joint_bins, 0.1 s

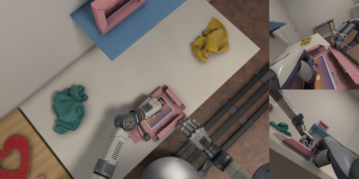R joints -52 6 2 114 1 32 4, 309 -232 813, 84 5 -54, 54 3 84, 17, tips 15 30 125, 21 63 125, 4 62 125, -12 63 121, -27 65 109. L joints 50 2 -82 65 105 -38 -50, 428 -222 794, -23 -35 -91, -7 94 -35, 0, tips 21 -44 80, 17 -47 124, 6 -44 74, -10 -40 66, -23 -39 60. Torso joints 720. Base. Camera 390 -26 1816, 18 -16 -97, -67 -75 0

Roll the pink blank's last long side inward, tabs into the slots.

125 128 128 131 128 125 128 41 128 128 128 128 128 128 128 128 128 128 128 128 128 128 128 128 128 128 128 128 128 128 0 128 128 128 128 128 128 128 128 128 128 128 128 128 128 128 128 128 128 128
